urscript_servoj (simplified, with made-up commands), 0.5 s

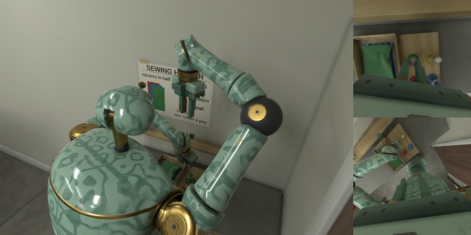R joints 146 14 -87 89 -88 130 -137, 316 -19 1354, 0 0 -100, -13 -99 0, 30. L joints 94 26 -109 110 86 -86 117, 471 84 932, 34 1 -94, 0 -100 -1, 17. Torso joints 358. Base. Camera -196 -446 1749, 62 58 -53, 68 -73 1
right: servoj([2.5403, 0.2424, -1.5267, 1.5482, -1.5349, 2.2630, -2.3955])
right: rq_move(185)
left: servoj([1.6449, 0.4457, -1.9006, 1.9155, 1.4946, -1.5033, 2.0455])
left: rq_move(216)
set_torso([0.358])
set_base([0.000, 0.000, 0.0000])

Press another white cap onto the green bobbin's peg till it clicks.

left: servoj([1.5921, 0.4098, -1.9091, 1.8830, 1.4354, -1.4759, 2.0336])
left: rq_move(234)
set_base([0.000, 0.000, -0.0002])
